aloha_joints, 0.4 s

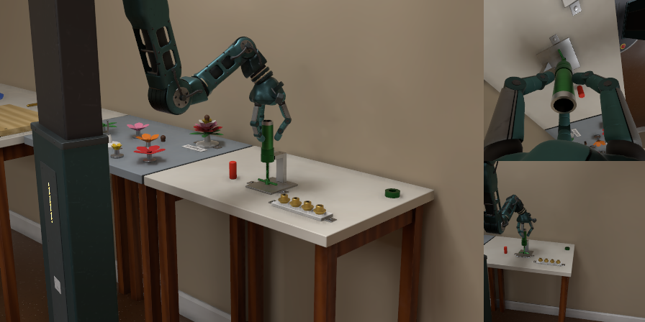R joints -12 7 109 -32 -91 -133, 451 23 155, 0 0 -100, -74 67 0, 34, tips 0 -28 152, 20 12 152, -21 12 152. Torso joints 801. Base. Camera -654 -1651 663, 50 82 -28, 85 -52 -1
[-0.217, 0.124, 1.906, -0.554, -1.582, -2.322, 0.23, 0.000, -0.028, 0.152, 0.020, 0.012, 0.152, -0.021, 0.012, 0.152, 0.801, 0.000, 0.000, 0.000]

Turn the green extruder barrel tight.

[-0.119, 0.055, 1.993, -0.200, -1.374, -2.866, 0.18, 0.000, -0.021, 0.152, 0.019, 0.011, 0.152, -0.017, 0.009, 0.152, 0.801, 0.000, 0.000, 0.000]
